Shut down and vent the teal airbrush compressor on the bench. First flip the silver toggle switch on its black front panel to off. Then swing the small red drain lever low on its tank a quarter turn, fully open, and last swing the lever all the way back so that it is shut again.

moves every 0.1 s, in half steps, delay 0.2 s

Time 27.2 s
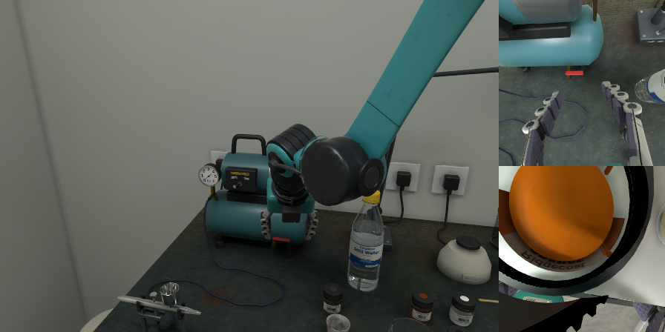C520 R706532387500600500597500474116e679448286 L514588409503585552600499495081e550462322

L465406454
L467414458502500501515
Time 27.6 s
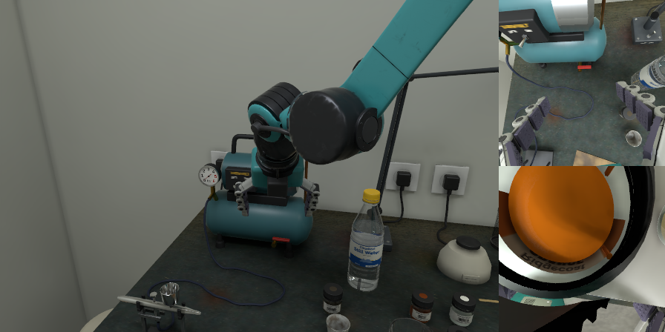C520 R706532387500600500597500474116e679448286 L508572401503585552600500494115e555453309

L491470486
hold
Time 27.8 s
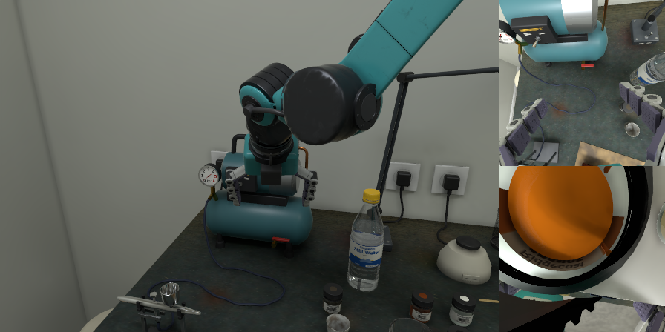C520 R706532387500600500597500474116e679448286 L506567399503585552600500494116e556451306

L500494497
hold
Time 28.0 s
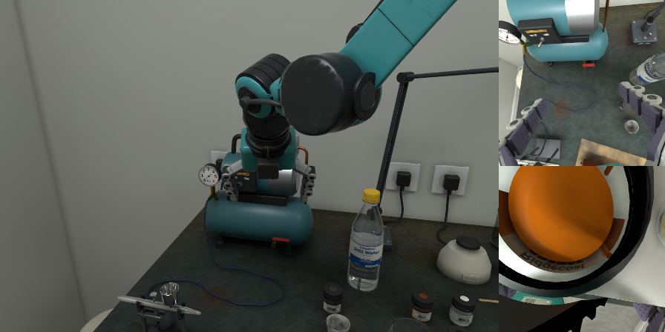C520 R706532388500600500597500474116e679448286 L505566398503585552600500494116e557451305

hold
hold
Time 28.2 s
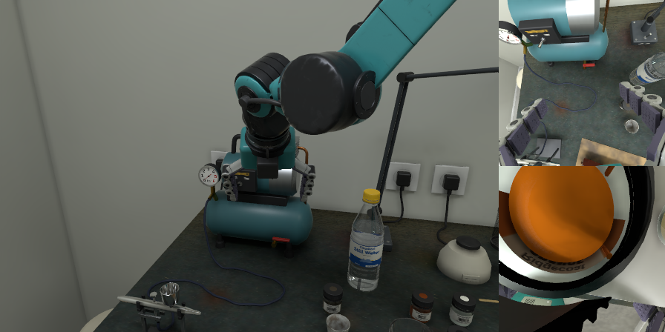C520 R706532388500600500597500474116e679448286 L505566398503585553600500494116e557451305

hold
hold
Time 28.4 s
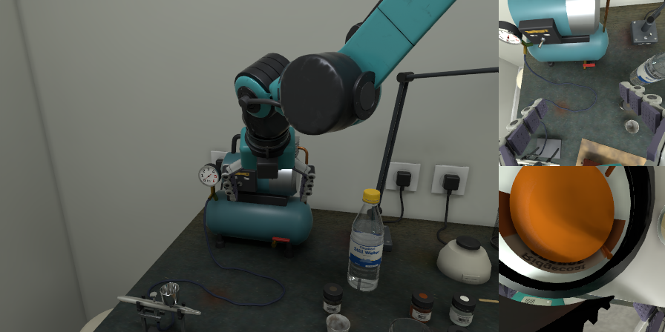C520 R706532388500600500597500474116e679448286 L505566398503585553600500494116e557451305

hold
hold
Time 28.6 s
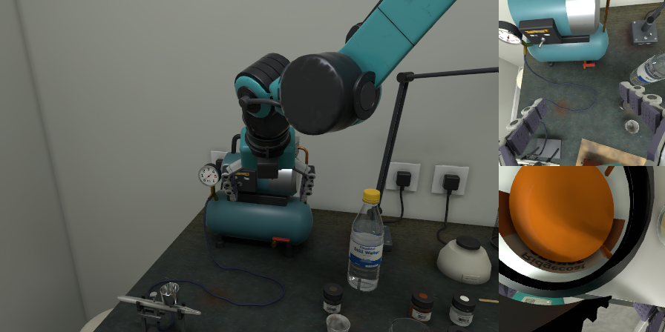C520 R706532388500600500597500474116e679448286 L505566398503585553600500494116e557451305

hold
hold
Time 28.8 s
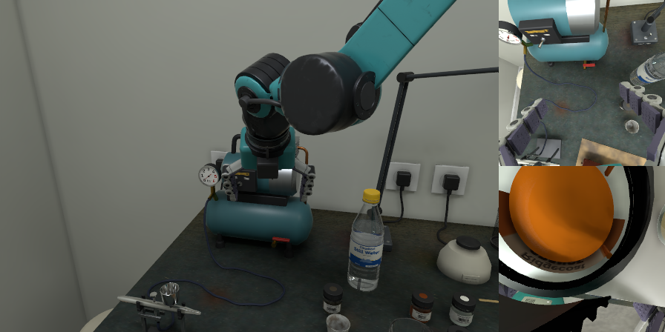C520 R706532388500600500597500474116e679448286 L505566398503585553600500494116e557451305

done
